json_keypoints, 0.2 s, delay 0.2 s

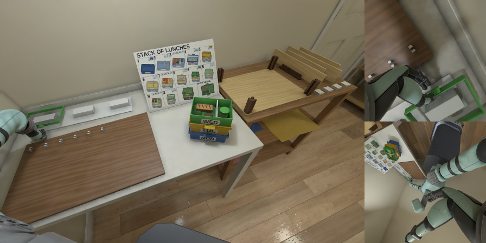R 139 -451 630, 38 83 41, -28 53 -80, 81, tips 13 -10 103, 18 89 104, 3 90 105. L 369 816 43, 60 69 -40, 26 31 91, 18, tips 13 -24 104, 20 -54 105, 5 -54 105. Base. Head 16 42. Camera 134 24 570, 63 21 -75, 28 -96 -3
{"right": {"points": [93.5, -550.3, 580.6, 152.9, -477.3, 670.5, 124.6, -424.3, 589.8], "thumb": [12.6, -10.4, 103.3], "index": [17.8, 89.0, 104.3], "middle": [3.4, 89.6, 105.3]}, "left": {"points": [296.3, 733.0, 91.2, 373.7, 821.3, 60.0, 363.8, 809.8, 25.6], "thumb": [12.9, -24.1, 104.1], "index": [20.0, -54.4, 105.3], "middle": [5.4, -54.1, 104.8]}, "base": [0.0, 0.0, 0.000], "head": [0.281, 0.727]}

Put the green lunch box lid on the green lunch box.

{"right": {"points": [94.2, -550.3, 580.5, 153.6, -477.4, 670.4, 125.3, -424.3, 589.7]}, "left": {"points": [303.3, 740.4, 90.5, 380.6, 828.8, 59.4, 370.6, 817.3, 24.9], "thumb": [12.7, -24.7, 104.3], "index": [20.1, -53.7, 105.4], "middle": [5.4, -54.3, 104.9]}, "base": [0.0, 0.2, 0.000]}
